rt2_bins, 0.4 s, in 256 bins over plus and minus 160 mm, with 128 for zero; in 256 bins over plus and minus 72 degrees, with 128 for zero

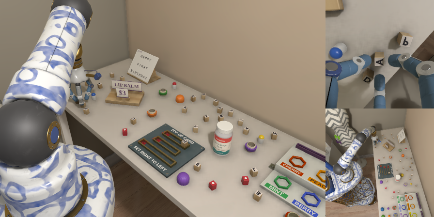R 544 331 769, 0 0 -100, -95 33 0, 30, tips 0 -23 147, 20 11 147, -20 11 146. Base. Camera -165 -361 1361, 75 34 -56, 42 -91 0

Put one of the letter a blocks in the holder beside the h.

0 128 128 118 128 128 128 200 128 128 128 128 128 128 128 128 128 128 128 128
